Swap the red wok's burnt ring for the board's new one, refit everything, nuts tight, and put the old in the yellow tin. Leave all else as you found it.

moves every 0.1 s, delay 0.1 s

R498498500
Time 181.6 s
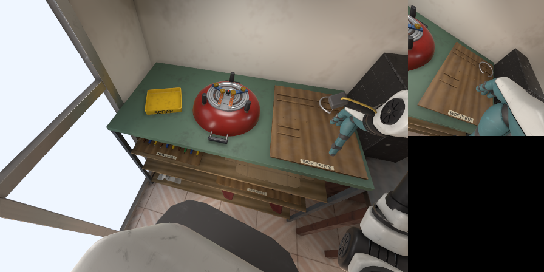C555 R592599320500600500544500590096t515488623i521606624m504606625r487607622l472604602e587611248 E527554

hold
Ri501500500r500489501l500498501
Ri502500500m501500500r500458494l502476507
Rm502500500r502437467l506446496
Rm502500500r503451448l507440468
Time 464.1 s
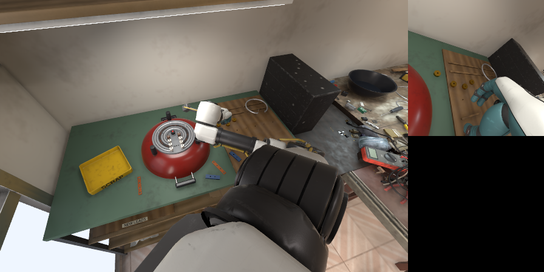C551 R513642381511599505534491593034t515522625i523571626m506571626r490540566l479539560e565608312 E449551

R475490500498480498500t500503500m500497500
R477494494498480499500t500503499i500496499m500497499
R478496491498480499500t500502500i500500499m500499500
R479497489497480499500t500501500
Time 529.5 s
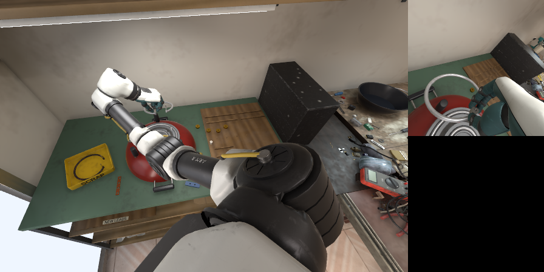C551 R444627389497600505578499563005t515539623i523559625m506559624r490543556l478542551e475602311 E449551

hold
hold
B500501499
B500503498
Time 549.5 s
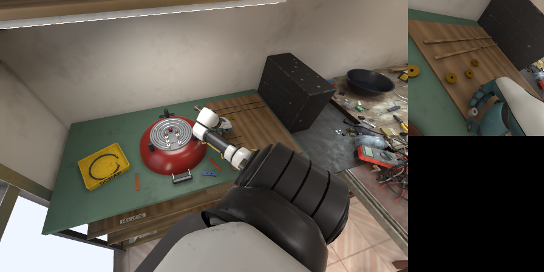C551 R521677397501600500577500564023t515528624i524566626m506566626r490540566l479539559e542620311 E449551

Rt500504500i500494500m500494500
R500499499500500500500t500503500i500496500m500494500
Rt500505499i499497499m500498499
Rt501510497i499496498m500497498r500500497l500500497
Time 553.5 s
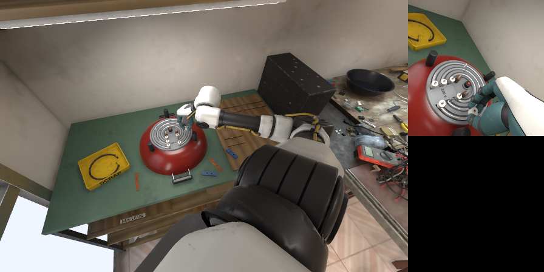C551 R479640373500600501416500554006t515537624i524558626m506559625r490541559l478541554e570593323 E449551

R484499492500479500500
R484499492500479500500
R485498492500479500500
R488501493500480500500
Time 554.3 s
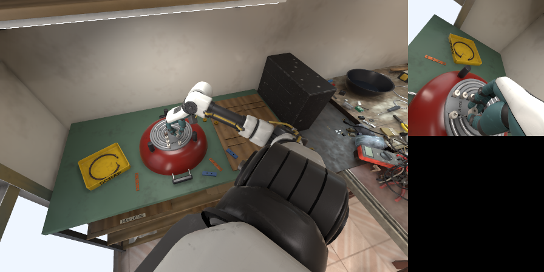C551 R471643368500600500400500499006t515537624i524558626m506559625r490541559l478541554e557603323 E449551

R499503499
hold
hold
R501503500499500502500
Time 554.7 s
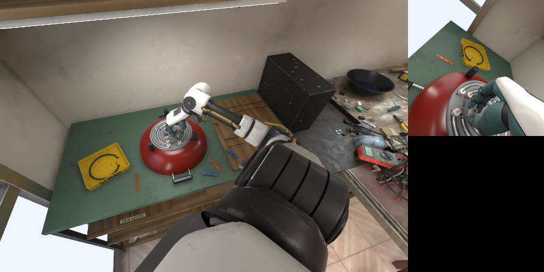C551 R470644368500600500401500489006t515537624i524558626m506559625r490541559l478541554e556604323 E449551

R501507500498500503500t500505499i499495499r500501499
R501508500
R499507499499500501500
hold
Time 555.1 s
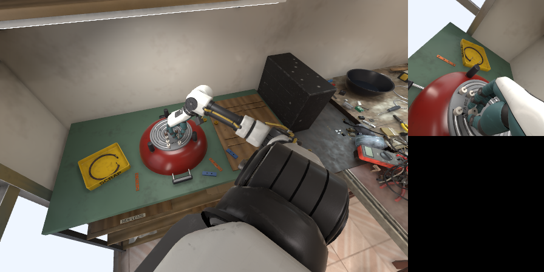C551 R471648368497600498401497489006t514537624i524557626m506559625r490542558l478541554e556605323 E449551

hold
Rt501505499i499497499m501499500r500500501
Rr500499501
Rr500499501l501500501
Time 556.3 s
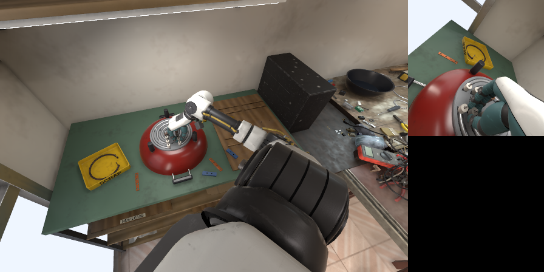C551 R471653368497600498401496489007t515537624i524558625m507560625r490541562l479540556e554608321 E449551

Rr500500498l500501498
Rt501505499m500498499
Rt500501500i500499500m500499500r500500501l500500501
Rt500498500i500501500m500501500
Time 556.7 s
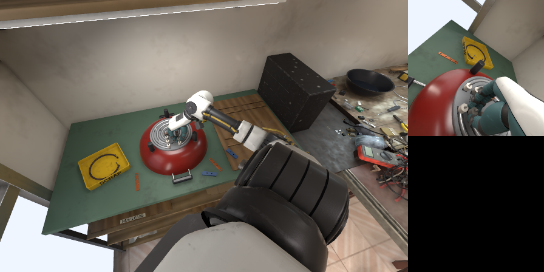C551 R471653368497600498401496489007t515537625i524558626m507559625r490541561l478540555e554608321 E449551

Rt500497500i500503500m500504500
R500499499500499500500t500495500i500505500m500506500
Rt500493500i500507500m500507500r500500502l500500501
Ri500504500m500502500l500500502
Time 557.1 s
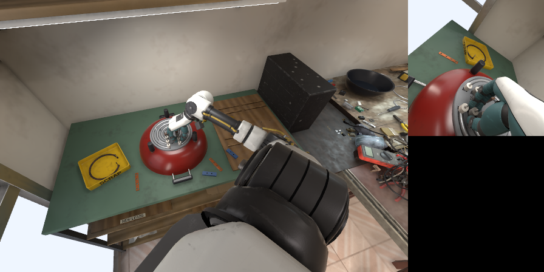C551 R471653368497600498401496489018t515531625i524564626m507565626r490541563l478540557e554607321 E449551

Rr500500502
R499495499r500500502
R499490499l501500501
R499482499r500499501
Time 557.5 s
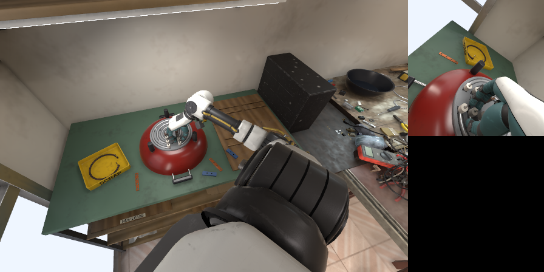C551 R471651368497600498401496489022t515528625i524565626m507565625r490541565l478540558e555607321 E449551

R499475499r500499501
R499474499l500499501
R499478499
R500486499
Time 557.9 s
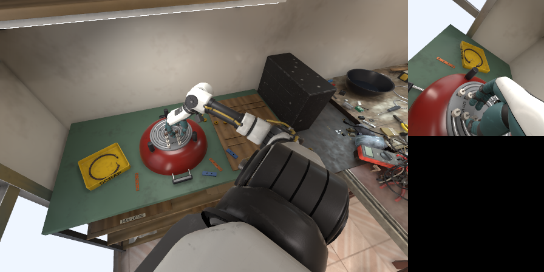C551 R471642368497600498401497489022t515528625i524565626m507565625r490540566l479539560e558601325 E449551

hold
hold
R499498499
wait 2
Rt500496501i500506501m499497498
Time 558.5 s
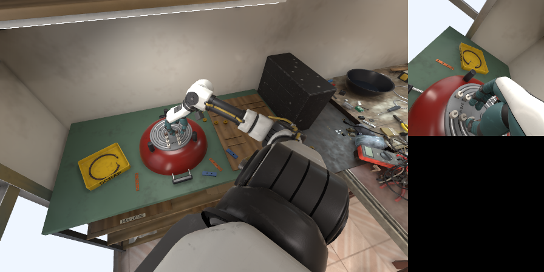C551 R471641368497600498401496489022t515528625i524565626m507565625r490540566l478539560e558600325 E449551

Rt500484502i498519502m498485486
Rt500470501i496531501m499479468
Rt501467498i493531497m501484457
Rt501476496i494520495m501494470
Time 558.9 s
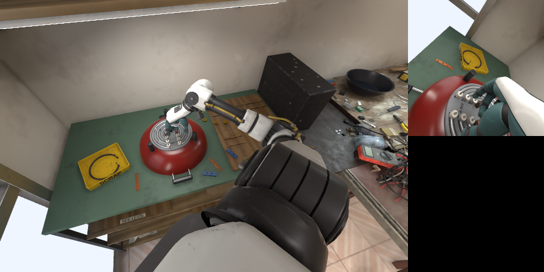C551 R471641368497600498401496489049t515505627i521592628m505545600r490540566l478539560e558600325 E449551

Rt500488497i496508497
Rm500500495
Rm500501496
hold
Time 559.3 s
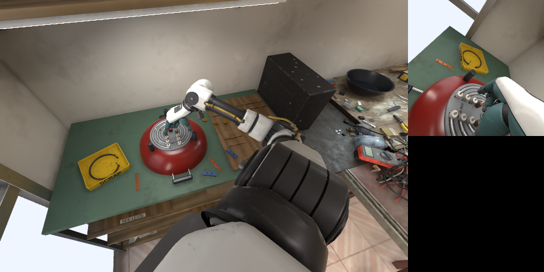C551 R471641368497600498401496489070t515488623i516602625m506543576r490540566l478539560e558600325 E449551

R500499499500501500500t500505501i499494500
R502496500501506500500t500511501i499488500
R505494502501511499500t500514501i500488499
R507493502501516499500t500512497i500488490
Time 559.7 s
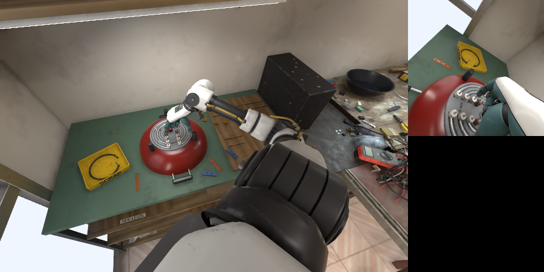C551 R472640369497600499400497496054t515499624i515591625m506544575r490540566l478539560e561598326 E449551

R508495503501519500500t500511491i501487483
R508496503501520500500t501513483i501490485
R508496503501520500500i502491492
R507496503501520500500t501511491i501492498
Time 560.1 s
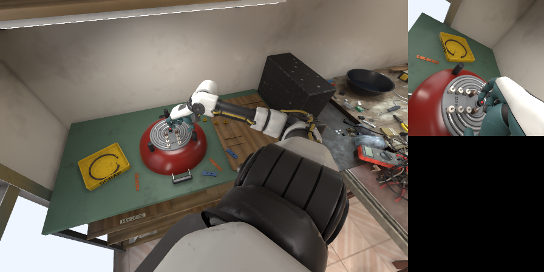C551 R475639371497600501403497523030t516515609i516575608m506544575r490540566l478539560e569589326 E449551

R507497503500520500500t501510497i501495500
R507498503500520500500t500502500
R507498503500520500500t499500499i500497499m500500498r500501498l501500498
R507499503499520500500t500501500i500499500m500500499r499500500l501500500
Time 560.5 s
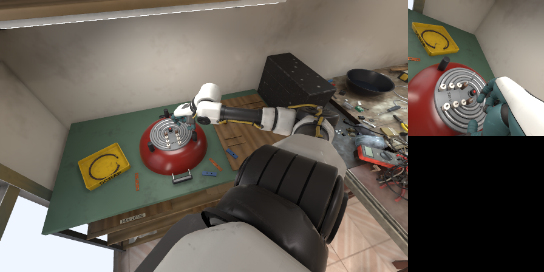C551 R479638372497600502413497549021t516521607i517570607m506544574r490540566l479539559e574584325 E449551

R507499504499520500500
R507500504499520500500t500501500i500499500r500500501l500500501
R506500504498520500500t500502499i500496499m500500499r500500499l500501499
R507500504498520500500t500501500i500499500m500500501r501500500l500501500
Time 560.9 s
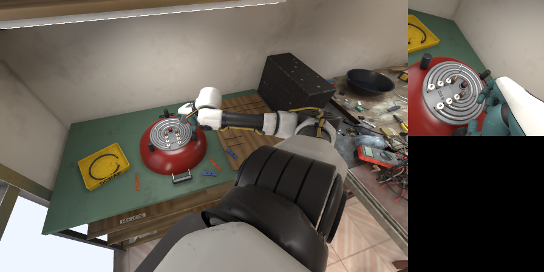C551 R482638374497600500430498572017t517523606i517568607m506544573r490540566l479539559e574588323 E449551

R507500503499520500500i500501500r500500501l500500501
R509500502499520499500r500500501l500500501
R510500502499520498500
R513500502500520498500
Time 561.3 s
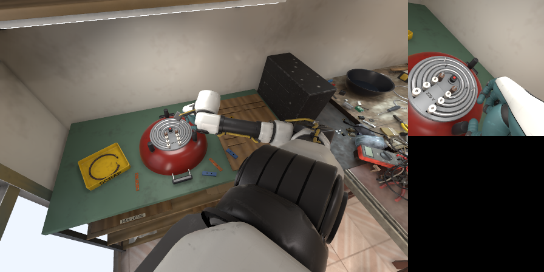C551 R486639376498600499453500588017t517524607i517569607m506544574r490540566l479539560e572595319 E449551

R514500500501520498500
R516500499501520497500
R516500499501520497500
R516500499501520497500
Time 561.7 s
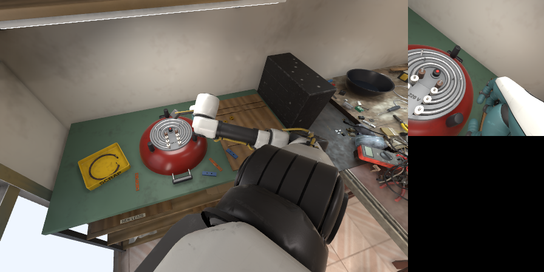C551 R493639376501600500480500598017t517524607i517569607m506544574r490540566l479539560e570602316 E449551

R516500499501519497500
R516500499501520497500
R516500499501520497500
R517501498502520497500
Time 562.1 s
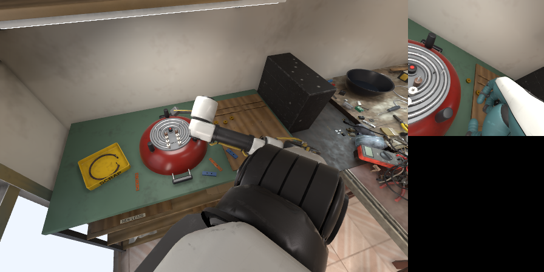C551 R500640376504600501508499600017t517524607i517569607m506544574r490540566l479539560e565608312 E449551

R518503497502519497500
R521507496502519498500
R524512494501520499500
R529522490501519500500
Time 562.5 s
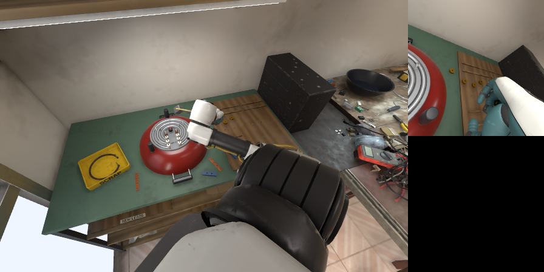C551 R509643375507600502535496594017t517524607i517569607m506544574r490540566l479539560e565611309 E449551

R533530486501518502500
R537536483500518503500
R537536483500518503500
R537537483500518503500
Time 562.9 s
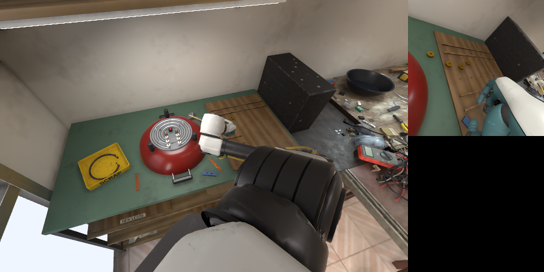C551 R523657369503600501558497582017t517524607i517569607m506544574r490540566l479539560e576605304 E449551

R535535484500517503500
R528531487499514502500
R519525491499510501500
R510522495500506500500
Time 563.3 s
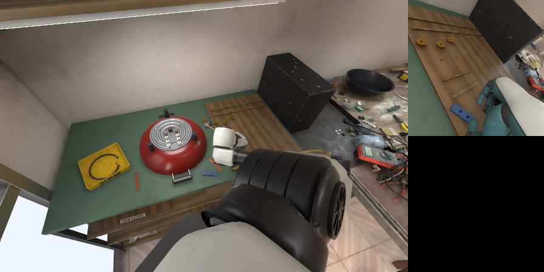C551 R535670364500600500573500569017t517524607i517569607m506544574r490540566l479539560e580603300 E449551

R503518498500502500500
R498511499
hold
hold
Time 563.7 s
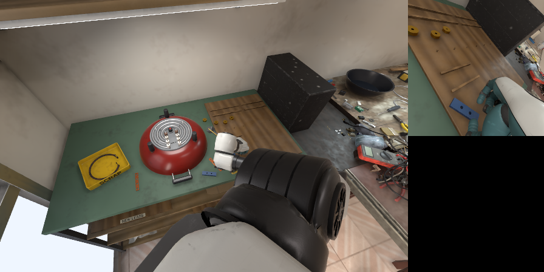C551 R536675363500600500574500567017t517524607i517569607m506544574r490540566l479539560e578608295 E449551

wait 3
R499498501
hold
R498499501
hold
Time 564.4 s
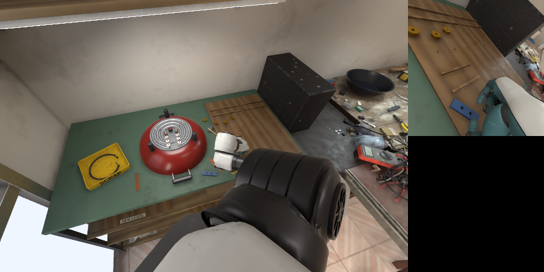C551 R536675364500600500574500567017t517524607i517569607m506544574r490540566l479539560e578608296 E449551

hold
hold
R499505499
R499511499500501500500
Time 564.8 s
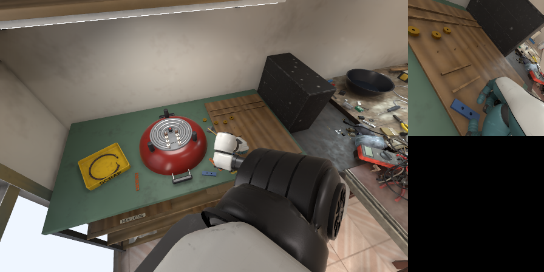C551 R536676364500600500574500568017t517524607i517569607m506544574r490540566l479539560e577609295 E449551

R499515499
R499513500
R499508500
hold
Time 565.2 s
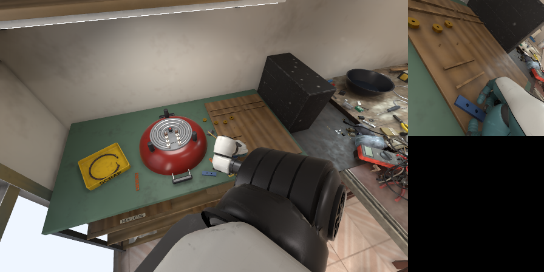C551 R536682364500600500574500567017t517524607i517569607m506544574r490540566l479539560e574613292 E449551

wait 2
Rt501505500i500496501
hold
Ri501495500
Rt500502500i501495500
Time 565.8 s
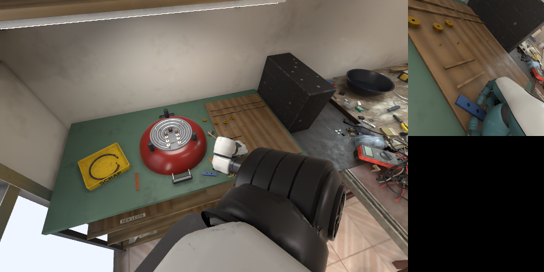C551 R536682364500600500574500567011t517528607i517566608m506544574r490540566l479539560e574613292 E449551

Rt500502500i501495500
Rt500502500i500495500
Rt500503500i500497500
Rt500500499i500498499r500500499l500500499
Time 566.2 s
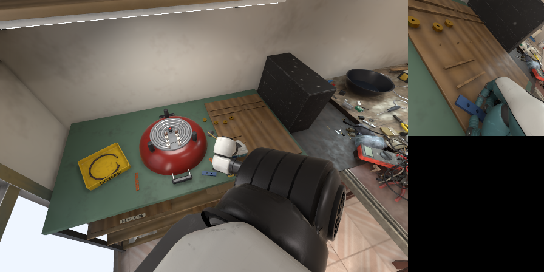C551 R536682364500600500574500567007t517530607i518561608m506544574r490540566l479539560e574613292 E449551

Rt501502498i501496498m500500498r500500498l500500498
Rt501505497i501494497m500500497r500500497l501500497
Ri501495497m500500497r500500497
Rt500506498i501493497m500500497r500500497l501501497
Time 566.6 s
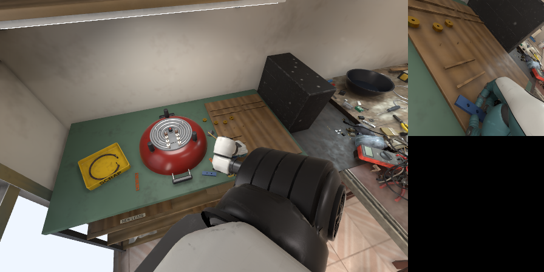C551 R536682364500600500574500567006t518531606i518560608m506544572r490540564l479539557e574613292 E449551

Rm500500497r500500497
Rm500500497r500500497l500500498
Rm500500497r500500497l500500498
hold
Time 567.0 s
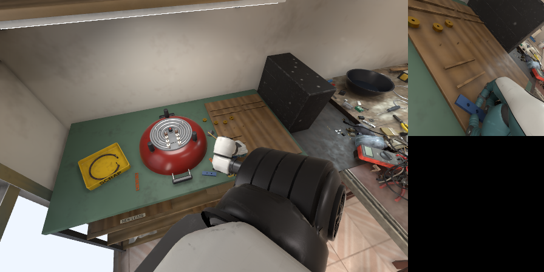C551 R536682364500600500574500567005t518532607i518560608m506544568r490540560l479540555e574613292 E449551

R499499499500499500500m500500497r500501497l500501498
hold
Rm500500497l500501498
Rm500501498r499501499
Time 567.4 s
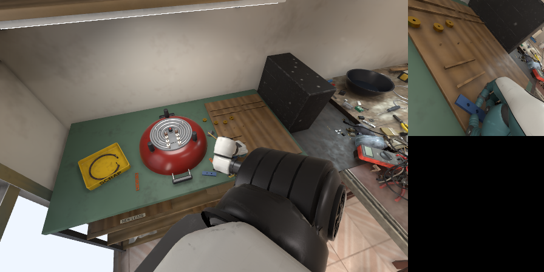C551 R536682364500600500574500568006t518532607i518560608m506544564r490541557l478541552e574613292 E449551

hold
hold
Ri501492496m500500499r500502499
hold
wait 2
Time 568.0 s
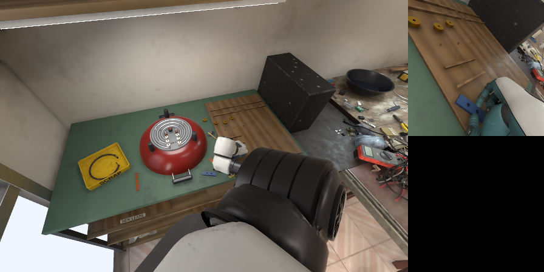C551 R536682364500600500574500568006t518532607i518560608m506545562r490543556l478542551e574613292 E449551

R498492500
R497483500
R491475504500498499500
R482471508500496499500
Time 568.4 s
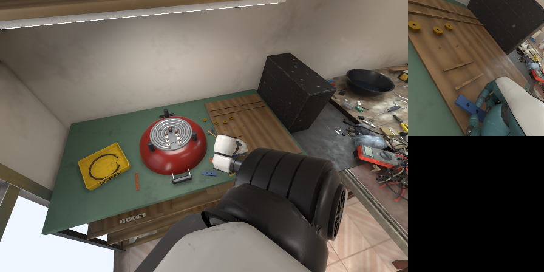C551 R535676364500600500573500568006t518532607i518560608m506545562r490543556l478542551e576610294 E449551

R470467515500493500500
R463463519500490500500
R461460519500486500500
R463458517500483500500
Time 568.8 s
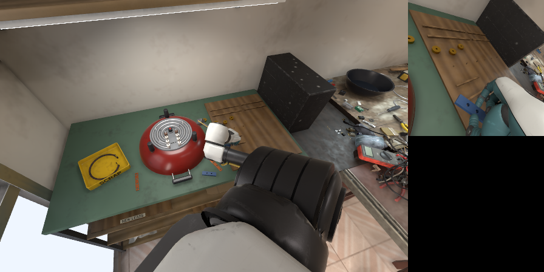C551 R522662370500600500563500577006t518532607i518560608m506545562r490543556l478542551e571611301 E449551

R467456516500481500500
R469458515500480500500
R470464515500479500500
R470471514500479500500
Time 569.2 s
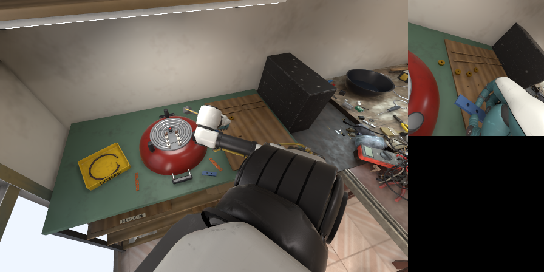C551 R510646377500600500539500592006t518532607i518560608m506545562r490543556l478542551e568607311 E449551

R470479514500479500500t499505497
R469486514500479500500
R470493514501480500500
R470496514501480500500
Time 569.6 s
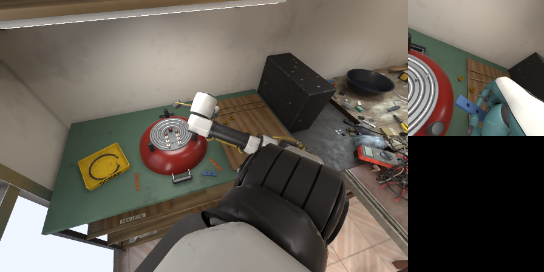C551 R498640383501600500511500599006t518532607i518560608m506545562r490543556l478542551e561609314 E449551

R471498514500479501500
R470498514500479501500
R470499514500479500500
R470499514501479500500
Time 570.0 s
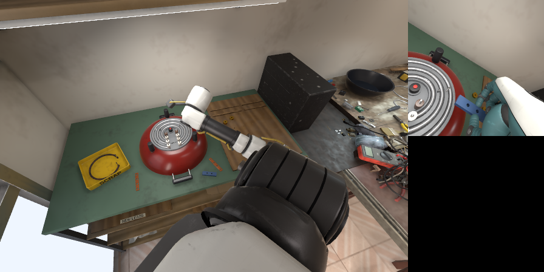C551 R486640389500600500482501598006t518532607i518560608m506545562r490543556l478542551e551613315 E449551

R471499514501479500500
R472499513501480500500
R476503511500480501500
R481507509500479501500
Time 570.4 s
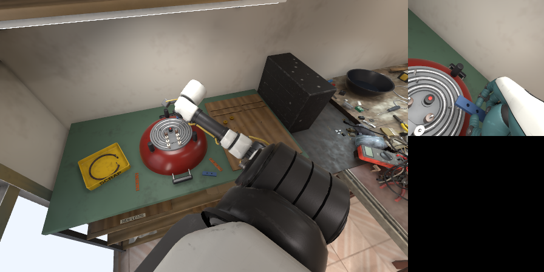C551 R475641394500600500455500589006t518532607i518560608m506545562r490543556l478542551e542615318 E449551

R489515505500479500500
R496519501501480500500
R500521499501482500500
R501517499500485501500
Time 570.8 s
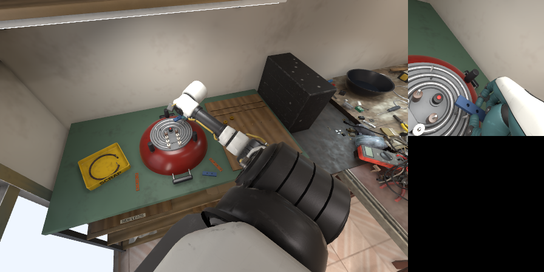C551 R473649396500600500432500573006t518532607i518560608m506545562r490543556l478542551e542614319 E449551

R500509499500490501500
hold
hold
R499498498
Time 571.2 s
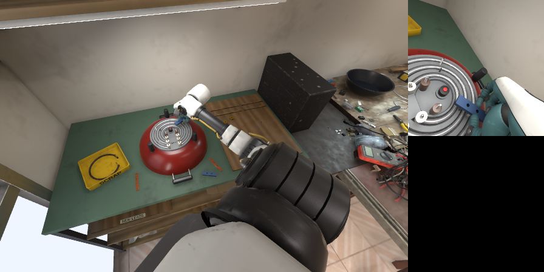C551 R472651396500600500425500567006t518532607i518560608m506545562r490543556l478542551e543613319 E449551

hold
R500500499
R500503499500501500500
R499505499
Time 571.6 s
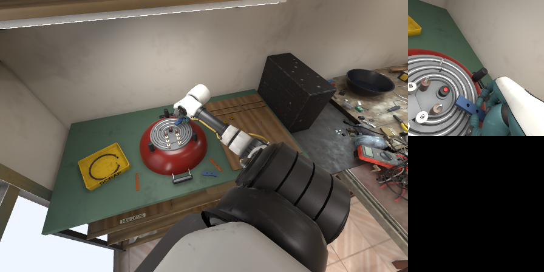C551 R472652396499600500426499567006t518532607i518560608m506545562r490543556l478542551e542614319 E449551

R499506498500501500500
R499503499
R500501499
hold
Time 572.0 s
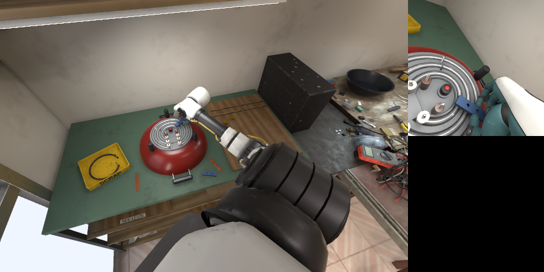C551 R472654396499600500426500568006t518532607i518560608m506545562r490543556l478542551e541615318 E449551

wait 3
R500498498
hold
R500497498
hold
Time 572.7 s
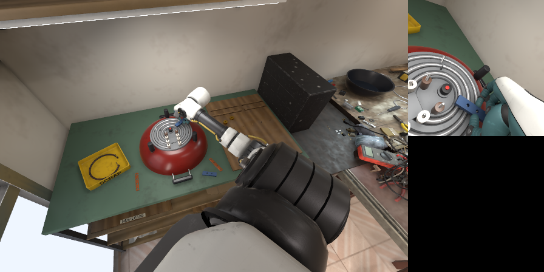C551 R472654396499600500426500568006t518532607i518560608m506545562r490543556l478542551e542615318 E449551

hold
hold
R500503499
R500507498
R500509498
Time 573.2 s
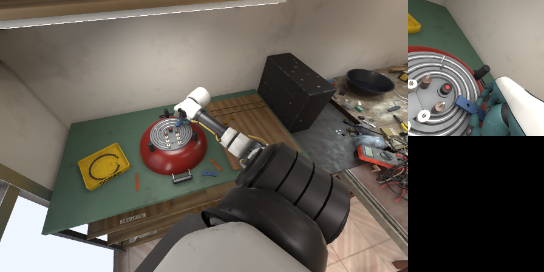C551 R472656395499600500426500568006t517532607i518560608m506545562r490543556l478542551e542615318 E449551

R500507499
R500504499
hold
hold
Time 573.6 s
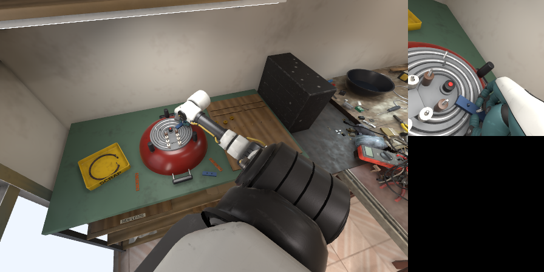C551 R473658395499600500426500568006t517532607i518560608m506545562r490543556l478542551e541616317 E449551

Rt499503498i501493496
Rt500501500i501498499
Rt500499500i500501500
Rt500496500i500503500
Rt500495500i499505500
